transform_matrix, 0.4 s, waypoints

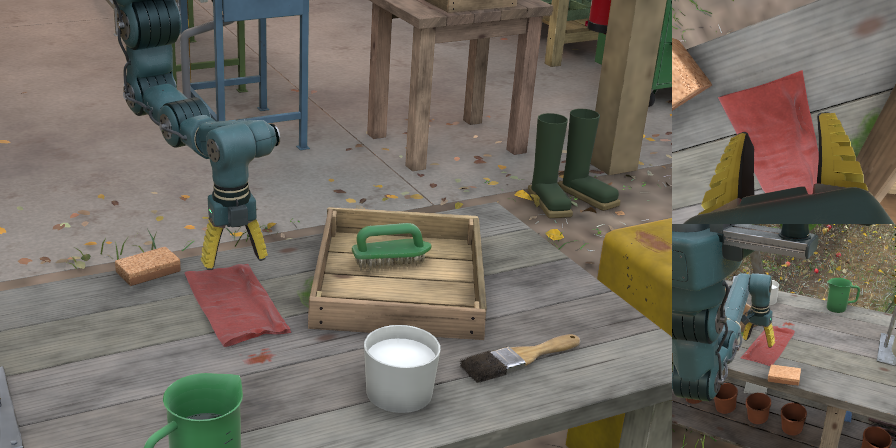R -29 435 50, -2 0 -100, -100 4 2, 78. Base. Camera 496 2033 983, -37 -81 -45, -91 41 2
matrix: -0.039 -0.999 -0.020 -0.029 -0.999 0.039 0.000 0.435 0.001 0.020 -1.000 0.050; gripper: 0.078
base: 0.000 0.000 0.000

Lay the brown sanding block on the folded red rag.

matrix: -0.413 -0.911 -0.010 0.014 -0.911 0.413 0.008 0.403 -0.003 0.012 -1.000 0.053; gripper: 0.083
